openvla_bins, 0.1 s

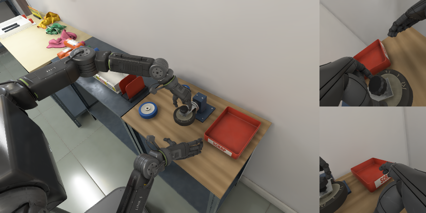R 93 129 732, 25 -29 92, 96 -2 -27, 81, tips 12 -31 89, 18 110 90, 3 111 91, -11 111 88, -26 105 69. L 101 3 797, 15 64 75, -87 -28 41, 31, tips 13 -9 105, 12 -69 105, 5 -36 62, -9 -34 55, -18 -33 50. Base. Camera 741, -15 -64 -75

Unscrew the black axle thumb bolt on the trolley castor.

128 128 128 128 128 128 255 128 128 128 128 128 128 128 128 128 128 128 128 128 128 128 128 128 128 133 148 152 99 128 128 128 128 128 128 128 128 128 128 128 128 128 128 128 128 128 128
